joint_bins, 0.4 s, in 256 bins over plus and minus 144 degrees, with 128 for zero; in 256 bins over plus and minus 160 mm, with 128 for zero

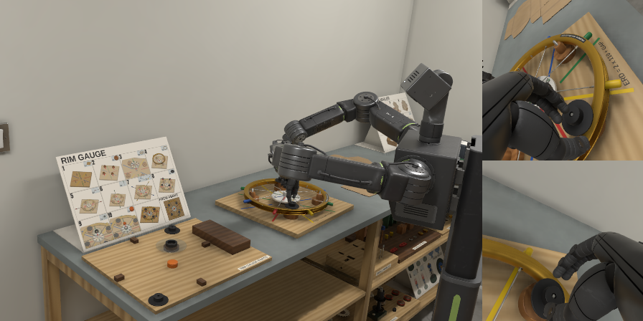R joints 111 37 -124 91 72 -75 106, 601 -255 110, -3 4 -100, 66 -75 -5, 29, tips 10 18 104, 19 57 104, 8 62 104, -8 34 48, -19 35 43. L joints 100 27 -107 98 115 -47 -34, 472 -15 107, 1 6 -100, 5 100 6, 31, tips 20 -18 104, 18 -64 105, 4 -59 104, -8 -35 48, -18 -34 44. Torso joints 712. Base. Camera -44 1627 787, 38 -87 -31, -91 -42 7

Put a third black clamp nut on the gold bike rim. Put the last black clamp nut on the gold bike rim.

127 125 130 127 127 133 119 113 129 128 129 129 129 129 127 128 129 128 129 131 128 127 130 131 142 123 135 122 132 135 117 125 129 128 129 130 128 128 128 128 128 128 131 129 129 131 128 128 128 128
